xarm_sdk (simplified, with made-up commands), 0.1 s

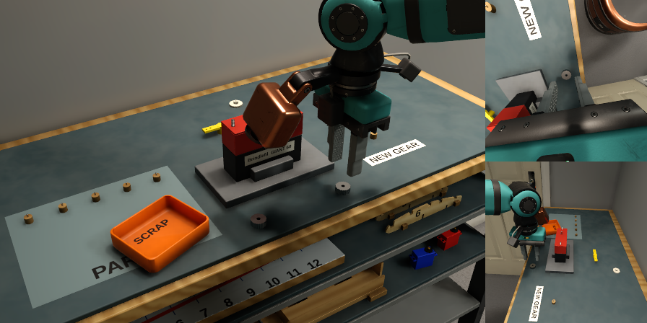R 531 329 69, 0 0 -100, -100 -5 0, 34. Camera 6 755 520, 74 -36 -56, -45 -89 -2
arm.set_servo_cartesian([531.3, 328.7, 69.0, 179.9, -0.2, -87.3])
arm.set_gripper_position(261)

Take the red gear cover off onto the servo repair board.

arm.set_servo_cartesian([551.1, 344.2, 126.7, 179.9, -0.2, -87.3])
arm.set_gripper_position(478)
